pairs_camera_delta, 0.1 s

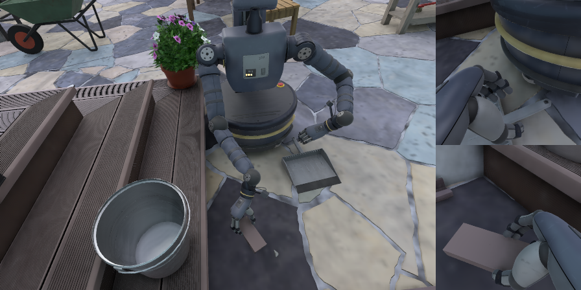R 122 354 969, 32 87 37, -84 44 -31, 54, tips 14 11 124, 23 80 125, 6 80 125, -10 43 56, -22 42 51. L 484 -51 1232, -1 33 94, 97 -21 8, 50, tips 15 -15 124, 21 -79 125, 4 -80 125, -12 -80 122, -27 -82 109. Camera 1044, -9 -69 -72

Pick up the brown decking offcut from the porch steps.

R: position x=+1 y=+12 z=+13 rotation rx=-0.1 ry=+0.1 rz=+0.0 grip=-15 thumb thumb_x=+3 thumb_y=+36 thumb_z=-9 index index_x=-1 index_y=-18 index_z=-3 middle middle_x=+0 middle_y=-17 middle_z=-4 ring ring_x=+0 ring_y=-1 ring_z=+0 little little_x=+1 little_y=+0 little_z=+1 | L: position x=+2 y=+13 z=+14 thumb thumb_x=+0 thumb_y=+1 thumb_z=+0 index index_x=+0 index_y=+0 index_z=+0 middle middle_x=+0 middle_y=+1 middle_z=+0 ring ring_x=+0 ring_y=+0 ring_z=+0 little little_x=+0 little_y=+0 little_z=+0
